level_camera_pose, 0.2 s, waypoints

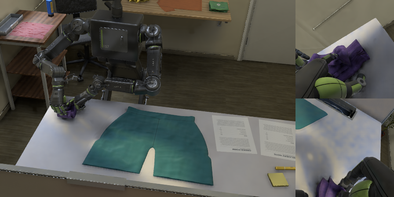R -410 1226 1499, 19 98 7, -14 10 -98, 2, tips 16 37 125, 21 54 127, 6 54 127, -13 48 122, -27 49 110. L -333 1276 1585, -2 100 -2, 99 3 14, 19, tips 59 -51 111, 26 -138 103, 6 -33 82, -8 -30 78, -19 -32 72. Base. Camera 2027, 2 60 80, 100 -4 0
R398807625519598507486510402002t500500500i500500500m500500500r500500500l500500500 L417819646498600498599503514019t500500500i500500500m500500500r500500500l500500500 B500500500

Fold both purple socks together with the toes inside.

R397803629525597501494502400000t508552466i497468483m499483490r500499499 Ll501500500 B500501500
